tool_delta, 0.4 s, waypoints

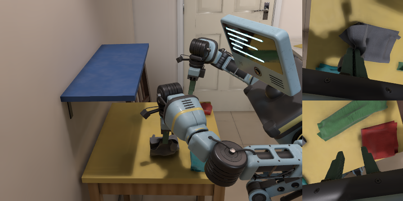R 165 572 1270, -15 99 0, 29 4 96, 37. L 26 622 937, -9 99 14, 0 -15 99, 3. Base. Camera 715, -2 44 90, 100 5 0

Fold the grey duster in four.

R500500500 L501554499499501500501 B500500500
